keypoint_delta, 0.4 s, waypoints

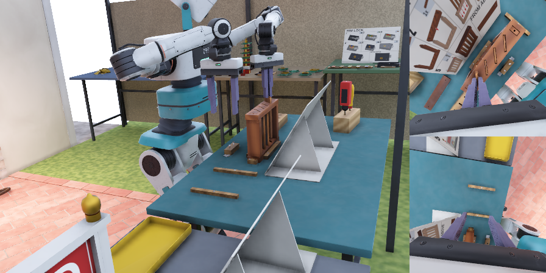R 40 314 1231, 0 100 1, -89 0 45, 66. L 236 352 1579, 0 100 -1, -95 0 -32, 6. Base. Camera 577, -2 31 95, 100 8 0

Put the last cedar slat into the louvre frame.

R501500500498500500498499500 L499520499507499503496499500 B500500500
